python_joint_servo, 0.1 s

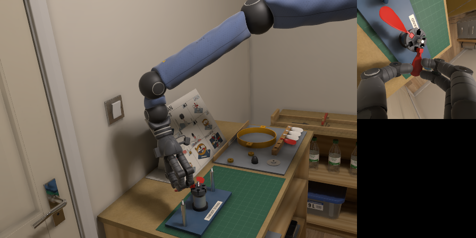R joints 85 18 -112 69 -68 31 -1, 798 -32 103, -38 26 -89, -71 54 46, 16, tips 0 -20 158, 15 19 160, -15 19 160. Torso joints 921. Base. Camera 359 820 705, 42 -84 -35, -91 -41 -10
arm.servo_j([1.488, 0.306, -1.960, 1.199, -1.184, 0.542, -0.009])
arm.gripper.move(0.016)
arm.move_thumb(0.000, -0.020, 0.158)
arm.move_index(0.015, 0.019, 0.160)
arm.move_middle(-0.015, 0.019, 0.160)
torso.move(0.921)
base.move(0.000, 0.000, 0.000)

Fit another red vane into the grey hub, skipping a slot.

arm.servo_j([1.487, 0.312, -1.958, 1.211, -1.176, 0.524, -0.002])
arm.gripper.move(0.001)
arm.move_thumb(0.000, -0.017, 0.156)
arm.move_index(0.015, 0.015, 0.158)
arm.move_middle(-0.015, 0.017, 0.159)
